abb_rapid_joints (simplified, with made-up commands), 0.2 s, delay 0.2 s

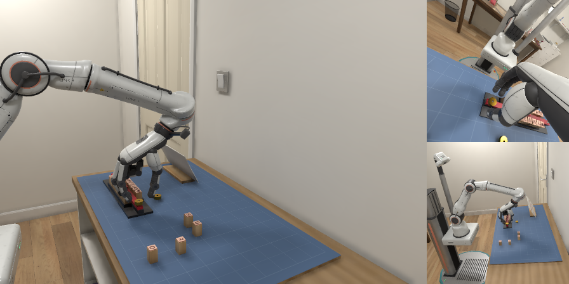R joints -3 29 81 -47 137 136, 528 21 79, 0 0 -100, -100 9 0, 46, tips 22 31 177, 33 99 178, 9 98 178, -14 58 91, -30 55 83. Torso joints 359. Base. Camera 344 -891 489, 41 87 -26, 91 -42 3
MoveAbsJ [-2.9,28.6,81.0,-46.7,136.7,136.2], v10, fine, tool0;
g_MoveTo 46.3;
Set_thumb [22.4,31.1,177.1];
Set_index [33.4,98.8,178.1];
Set_middle [8.8,98.5,177.9];
Set_ring [-13.8,58.1,90.7];
Set_little [-30.2,55.2,83.2];
Set_torso [359.0];
Set_base [0.0,0.0,0.0];

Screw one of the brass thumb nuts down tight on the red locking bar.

MoveAbsJ [-3.2,28.6,81.1,-47.7,137.1,135.0], v20, fine, tool0;
g_MoveTo 42.0;
Set_thumb [20.9,35.0,176.8];
Set_index [33.2,98.6,177.8];
Set_middle [8.9,98.1,178.0];
Set_ring [-13.8,57.1,93.5];
Set_little [-30.0,55.2,83.9];
Set_base [0.0,-0.2,0.0];
